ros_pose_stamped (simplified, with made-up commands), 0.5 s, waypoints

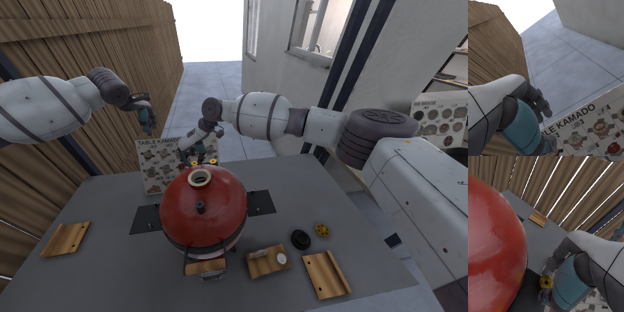R 631 284 265, 0 0 -100, -37 93 0, 10, tips 17 37 152, 25 78 154, 9 56 79. L 721 521 352, 0 0 -100, -93 -37 0, 34, tips 22 -31 153, 34 -85 154, 9 -85 154. Base. Head 12 41. Camera 187 17 732, 74 15 -66, 20 -98 0
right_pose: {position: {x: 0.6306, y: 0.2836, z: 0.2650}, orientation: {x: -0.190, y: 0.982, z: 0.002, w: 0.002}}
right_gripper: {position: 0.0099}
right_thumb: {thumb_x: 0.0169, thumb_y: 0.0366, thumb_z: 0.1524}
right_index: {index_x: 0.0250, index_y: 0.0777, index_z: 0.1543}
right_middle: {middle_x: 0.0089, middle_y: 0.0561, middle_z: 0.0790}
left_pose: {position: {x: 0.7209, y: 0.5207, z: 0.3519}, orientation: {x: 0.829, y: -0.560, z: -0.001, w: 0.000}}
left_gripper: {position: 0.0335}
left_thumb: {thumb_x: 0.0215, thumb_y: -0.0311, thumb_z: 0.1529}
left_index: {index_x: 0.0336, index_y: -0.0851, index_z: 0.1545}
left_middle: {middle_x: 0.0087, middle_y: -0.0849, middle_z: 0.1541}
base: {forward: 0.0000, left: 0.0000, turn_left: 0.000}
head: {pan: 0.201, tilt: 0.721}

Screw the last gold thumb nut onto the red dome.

right_pose: {position: {x: 0.6304, y: 0.2835, z: 0.2649}, orientation: {x: -0.185, y: 0.983, z: 0.002, w: 0.002}}
right_gripper: {position: 0.0145}
right_thumb: {thumb_x: 0.0166, thumb_y: 0.0330, thumb_z: 0.1526}
right_index: {index_x: 0.0246, index_y: 0.0809, index_z: 0.1546}
right_middle: {middle_x: 0.0089, middle_y: 0.0562, middle_z: 0.0790}
left_gripper: {position: 0.0332}
left_thumb: {thumb_x: 0.0216, thumb_y: -0.0310, thumb_z: 0.1529}
left_index: {index_x: 0.0335, index_y: -0.0851, index_z: 0.1544}
left_middle: {middle_x: 0.0088, middle_y: -0.0848, middle_z: 0.1542}
base: {forward: 0.0001, left: 0.0001, turn_left: 0.000}
head: {pan: 0.199, tilt: 0.721}
